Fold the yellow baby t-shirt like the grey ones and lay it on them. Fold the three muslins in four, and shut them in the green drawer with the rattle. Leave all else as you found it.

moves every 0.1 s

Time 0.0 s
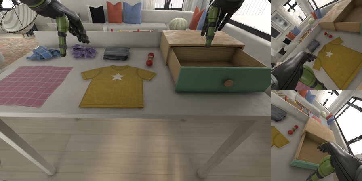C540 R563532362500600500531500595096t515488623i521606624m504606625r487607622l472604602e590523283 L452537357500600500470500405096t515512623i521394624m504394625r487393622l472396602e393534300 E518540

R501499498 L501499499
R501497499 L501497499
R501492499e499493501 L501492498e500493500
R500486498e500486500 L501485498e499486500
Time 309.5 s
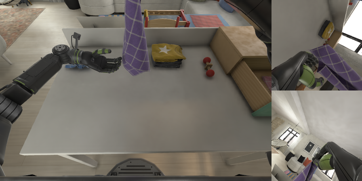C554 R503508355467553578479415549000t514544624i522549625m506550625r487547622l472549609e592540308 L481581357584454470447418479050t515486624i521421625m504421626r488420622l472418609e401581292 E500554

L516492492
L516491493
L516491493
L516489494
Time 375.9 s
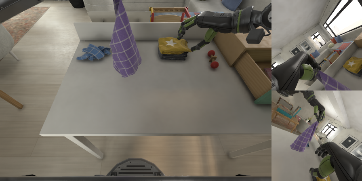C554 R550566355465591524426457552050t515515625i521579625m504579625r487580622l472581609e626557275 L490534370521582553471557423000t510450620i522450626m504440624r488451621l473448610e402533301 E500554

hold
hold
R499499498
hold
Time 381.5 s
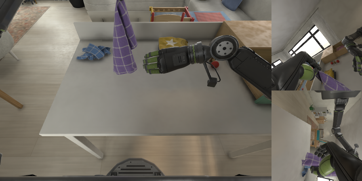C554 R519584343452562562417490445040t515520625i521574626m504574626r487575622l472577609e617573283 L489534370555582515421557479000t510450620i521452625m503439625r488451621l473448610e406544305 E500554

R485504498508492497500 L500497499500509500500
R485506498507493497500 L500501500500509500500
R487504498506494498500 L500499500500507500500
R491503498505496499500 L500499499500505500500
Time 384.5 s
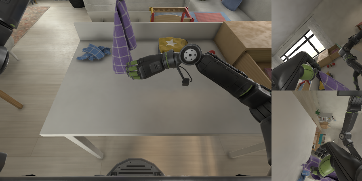C554 R502596350447557563423500436040t515520625i521574626m504574626r487575622l472577609e603581293 L489534370557582507419557490000t509450620i521452625m503439625r488451621l473448610e412544308 E500554

R489502510
R489501512
R489500513
R489500513
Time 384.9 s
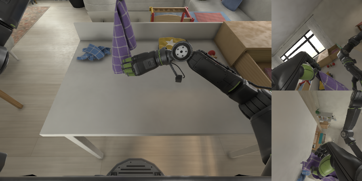C554 R498597355447557563423500436040t515520625i521574626m504574626r487575622l472577609e597582297 L489534370557582507419557490000t509450620i521452625m503439625r488451621l473448610e412544308 E500554

R492500511
R494499508
hold
R499499500
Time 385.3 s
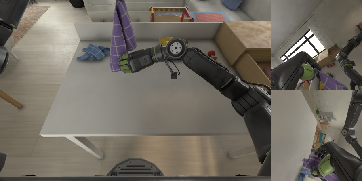C554 R495597360447557563423500436040t515520625i521574626m504574626r487575622l472577609e593582299 L489534370557582507419557490000t509450620i521452625m503439625r488451621l473448610e412544308 E500554

R501499499
hold
hold
hold
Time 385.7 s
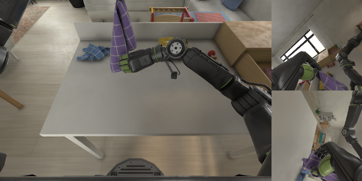C554 R495597360447557563423500436040t515520625i521574626m504574626r487575622l472577609e593582300 L489534370557582507419557490000t509450620i521452625m503439625r488451621l473448610e412544308 E500554

R501499499
hold
R501499499
R501499499
hold
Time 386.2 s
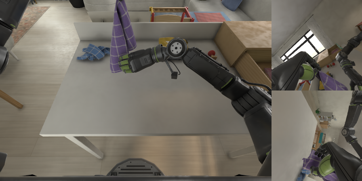C554 R495597360447557563423500436040t515520625i521574626m504574626r487575622l472577609e593582299 L489534370557582507419557490000t509450620i521452625m503439625r488451621l473448610e412544308 E500554

hold
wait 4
R499499500t500506500i500493500m500494500r500495500l500495500
R498499501
R498499502t500506500i500493500m500494500r500495500l500495500
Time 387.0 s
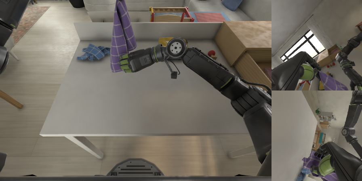C554 R495597360447557563423500436034t515523625i521571626m504571626r487572622l472574609e592582300 L489534370557582507419557490000t509450620i521452625m503439625r488451621l473448610e412544308 E500554

R497499503t500505500i500493500m500494500r500495500l500495500
R496498503t499505500i500493500m500494500r500495500l500495500
R496498503t499505499i500492499m500494499r500495500l500495500
R497499503t500505499i500492499m500494499r500495500l500495500
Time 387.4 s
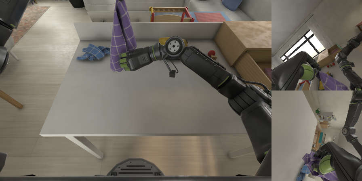C554 R493597362447557563423500436017t515530625i521561626m504563625r487565622l472567609e590582301 L489534370557582507419557490000t509450620i521452625m503439625r488451621l473448610e412544308 E500554

R497499503t500505500i500493500m500495500r500495500l500494500
R497499502i500495500m500496500r500495500l500494500
R498499501t500503500i500494500m500495500r500495500l501494500
Rt500505500i500494499m500495500r500495500l501494500
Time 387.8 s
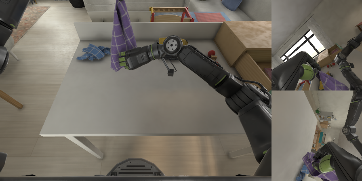C554 R492597363447557563423500436006t515535625i521553626m504557625r487559622l472559609e589582302 L489534370557582507419557490000t509450620i521452625m503439625r488451621l473448610e412544308 E500554

Rt500505500i500493498m500495500r500494500l500494500
Rt500505500m500495500r500494500l500495500
Rt500507499m500495500r500494500l500494500
Rt500506499m500494500r500494500l500495500
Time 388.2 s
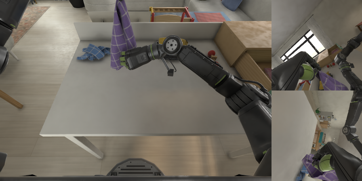C554 R492597364447557563423500436000t515536626i522550626m504551626r487552622l472552610e588582302 L489534370557582507419557490000t509450620i521452625m503439625r488451621l473448610e412544308 E500554

Rt501513496i499495498m500497498r500495500
Rt503530487i498485493m501493495
Rt506544475i497476488m501489493
Rt507547472i497473486m501487493
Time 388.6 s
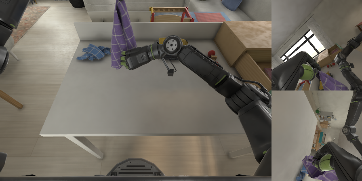C554 R492597364447557563423500436000t514539625i521552626m504550625r487547622l472549609e589582302 L489534370557582507419557490000t509450620i521452625m503439625r488451621l473448610e412544308 E500554

Ri497472486
Rt507545472
hold
Ri496471485
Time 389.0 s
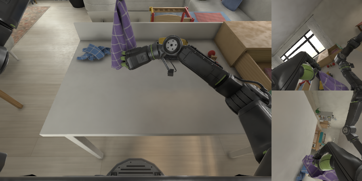C554 R492597364447557563423500436000t516540625i522553626m507551626r487547622l472549609e589582302 L489534370557582507419557490000t509450620i521452625m503439625r488451621l473448610e412544308 E500554

hold
hold
hold
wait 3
R500496493498501499500e503493502 L500499499
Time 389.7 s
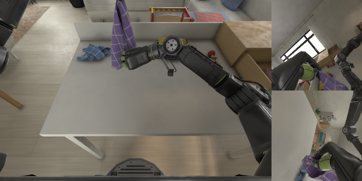C554 R492597364447557563423500436000t516540625i522553626m507551626r487547622l472549609e589582302 L489534370557582507419557490000t509450620i521452625m503439625r488451621l473448610e412544308 E500554

R500492486495503498500 L499499501500500501500
R499488478493505497500 L498500503500500502500
R499487472491506497500 L498501504500499503500
R499485470490507497500 L498502504500499503500
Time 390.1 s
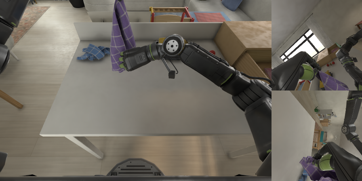C554 R492594357453564561420498440000t516540625i522553626m507551626r487547622l472549609e592577302 L488535371556583507418556489000t509450620i521452625m503439625r488451621l473448610e413543309 E500554

R499486471489508496500 L497503504500499503500
R498486471489507496500 L497505504500500503500
R497486471490507497500 L498506504500500504500
R497487471489507497500 L499508504499499506500
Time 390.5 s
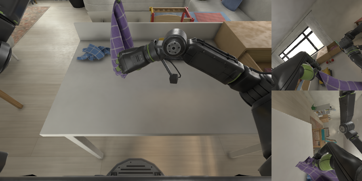C554 R491588343464576554413493451000t516540625i522553626m507551626r487547622l472549609e595571303 L487538374551586507415551488000t509450620i521452625m503439625r488451621l473448610e415542309 E500554

R497486471489508497500 L499511504499499508500
R496486471489508496500 L499514503499499508500
R495487471489507496500 L498517503499500508500
R494488473490507497500 L498519503499500508500
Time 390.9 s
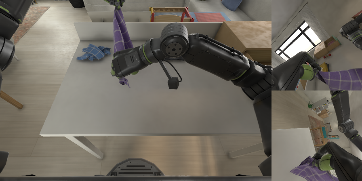C554 R490584332473585546408491462000t516540625i522553626m507551626r487547622l472549609e593566306 L486543376542591506410542486000t509450620i521452625m503439625r488451621l473448610e417541310 E500554

R493489476490507497500 L499520502499499508500
R494492479489507497500 L499520501499499508500
R494495482489508496500 L498520500499500508500
R494497484490508496500 L498520499499500508500
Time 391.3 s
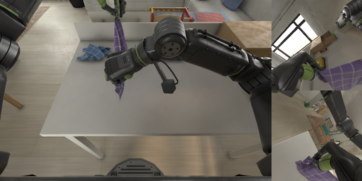C554 R488581322482592534404491473000t516540625i522553626m507551626r487547622l472549609e588562309 L485553377531595505406531485000t509449620i521452625m503439625r488451621l473448610e419542311 E500554

R494497485490507497500m498486492e489490506 L499520498499499508500e501499501
R494498486490507497500 L499521498499499509500
R494498488490507497500 L498521498499499509500
R494498489489507496500t506545472 L498523497499500508500
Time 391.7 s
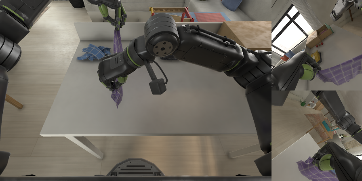C554 R485580315491598520401493487000t515540625i522553627m503550626r487547622l472549609e583558311 L483564377517599503403517484000t509449619i521452625m503439625r488451621l473448610e419542311 E500554

R494498490489507496500 L498525497499500508500
R493498491490508497500 L498526497499500509500
R493499493491507497500 L498524497499499508500
R495499495492506497500 L499520496499499507500
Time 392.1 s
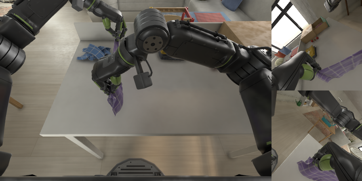C554 R482580312497600507400497498000t515541625i522553627m502550626r487548622l472549610e578557313 L482574376506600501402506483000t509449619i521452625m504439625r488451621l473448610e420545311 E500554

R497499497494504498500 L499514497499500505500
R498499498497502499500 L500507498
R500499498
hold
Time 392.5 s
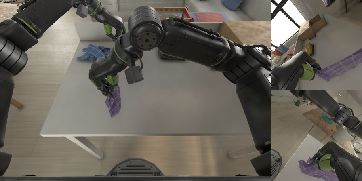C554 R481580311500600499400500503000t515541625i522553627m502550626r487548623l472549610e576556314 L481580376500600500401500483000t509449619i521452625m504439625r488451621l473448610e420546311 E500554

hold
hold
hold
hold
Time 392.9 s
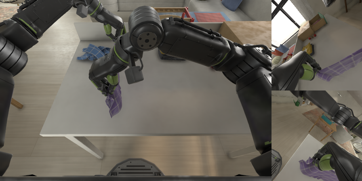C554 R481580311500600499400500503000t515541625i522553627m502550626r487548623l472549610e576556314 L481580376500600500401500483000t509449619i521452625m504439625r488451621l473448610e420546311 E500554

hold
hold
hold
hold
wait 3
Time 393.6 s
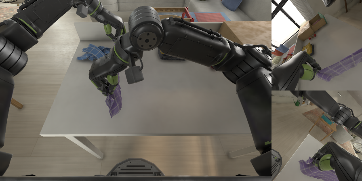C554 R481580311500600499400500503000t515541625i522553627m502550626r487548623l472549610e576556314 L481580376500600500401500483000t509449619i521452625m504439625r488451621l473448610e420546311 E500554

R501504498504500500500 L501503499
R502510498508501500500 L501508499501499500500
R504516498512501500500 L503513499e499504500
R506519497515501500500 L505516499500498500500
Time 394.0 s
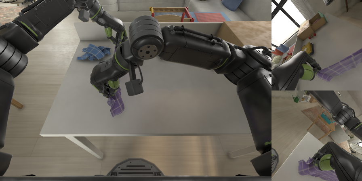C554 R482584311501600509400500504000t515541625i522553627m502550626r487548623l472549610e577557314 L482583376500600501402500482000t509449619i521452625m504439625r488451621l473448610e419548311 E500554

R509518497512501500500 L508516499
R512516498507500500500 L511515499
R516515499 L515514499
R519513499 L519513499
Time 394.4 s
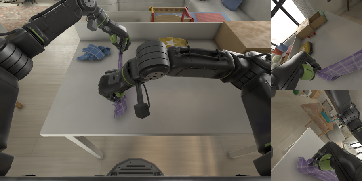C554 R485591311501598521400500505000t515541625i522553627m502550626r487548623l472549610e583561311 L485589376500600500402500481000t509449619i521452625m504439625r488451621l473448610e421551312 E500554

R520513498 L521513499
R520513498 L520512499
R519513499 L518513499
R517514499 L517514499
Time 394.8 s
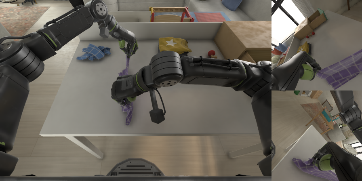C554 R495598311501598521400500504000t515541625i522553627m502550626r487548623l472549610e592565307 L494596376500600500402500481000t509449619i521452625m504439625r488451621l473448610e426554313 E500554

R516515499 L516515499
R515515499 L516514499
R515515499 L515515499
R516515498 L515515499
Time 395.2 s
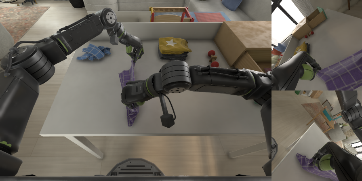C554 R501605311501598521400500504000t515541625i522553627m502550626r487548623l472549610e599568301 L501603376500600500402500481000t509449619i521452625m504439625r488451621l473448610e432557314 E500554

R516515498 L515515499e514506501
R515515499 L515515499e514503501
R515515499 L516514499e515505500
R516516499 L515515499
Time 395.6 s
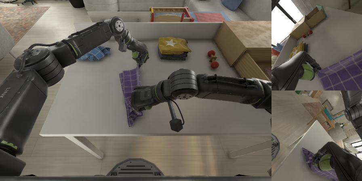C554 R507611311500598521400500504000t515541625i522553627m502550626r487548623l472549610e606571295 L507610376500600500402500481000t509449619i521452625m504439625r488451621l473448610e437560315 E500554

R515515499 L515515499
R515515499 L515515499
R516514499 L516513499
R517512499 L517511499
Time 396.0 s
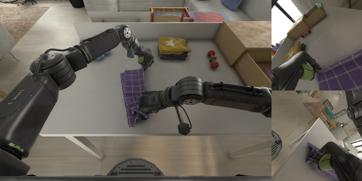C554 R514618311500598521400500504000t515541625i522553627m502550626r487548623l472549610e613572288 L514617376500600500402500481000t509449619i521452625m504439625r488451621l473448610e445563315 E500554

R518510499 L518510499
R518509499 L518509499
R516506499 L515506499
R511504499 L511503499
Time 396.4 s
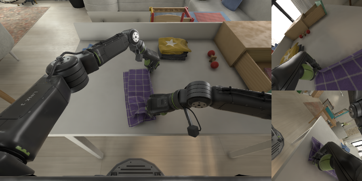C554 R522623311500598521400499504000t515541625i522553627m502550626r487548623l472549610e618571281 L522621376500600500402500481000t509449619i521452625m504439625r488451621l473448610e454565314 E500554

R505501499 L505500499
hold
hold
hold
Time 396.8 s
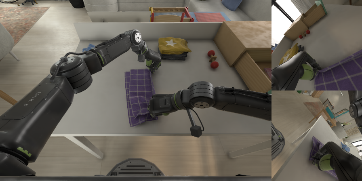C554 R525623311500598521400499504000t515541625i522553627m502550626r487548623l472549610e620571280 L525622376500600500402500481000t509449619i521452625m504439625r488451621l473448610e456565314 E500554

hold
R499500499501501500500r500499499 L499499498t511472482i497523488
R499500499501501499500t503529485i498485493m502499497r499509501l497509502 L499500499t509485491i498511494m501505497r499492501l498493501
R498500499499499499500t500493500i500513501m501516501r499525502l497522503 L498500499t506513503i500488501m501492500r499481502l498481501
